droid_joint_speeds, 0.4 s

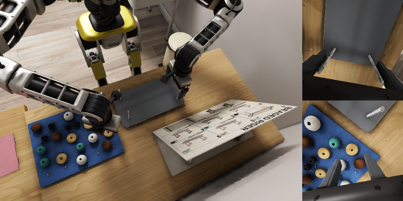R joints 95 39 -106 90 -86 77 -89, 489 -188 84, 0 0 -100, 65 76 0, 51. L joints 77 40 -87 106 -101 88 -24, 418 143 62, 0 0 -100, -100 1 0, 110. Torso joints 433. Base. Camera 682 -173 740, -32 26 -91, 42 90 11

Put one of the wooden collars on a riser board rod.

[0.00, 0.00, 0.00, 0.00, 0.00, 0.00, 0.00, 0.53, 0.06, 0.17, 0.05, 0.06, 0.08, 0.05, -0.11, 0.00, 0.000, 0.000, 0.000, 0.000]
